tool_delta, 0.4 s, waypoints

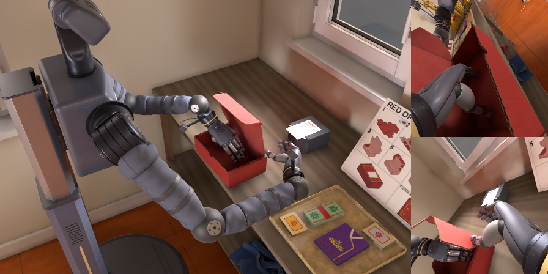R 198 923 1063, -60 21 77, 79 0 62, 51, tips 14 16 124, 21 81 125, 4 82 125, -13 82 122, -28 84 109. L 37 1033 1172, 26 96 13, -59 5 80, 96, tips 15 10 122, 21 -97 126, 4 -106 125, -12 -107 122, -28 -104 102. Base. Camera 1808, -3 63 78, 100 5 0

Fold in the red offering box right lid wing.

R530498551500500500505t501494501i500500500m499500500r500500500l500500500 L500502503499500500497t502498501i500502500m500499501r500500500l500500500 B500500500
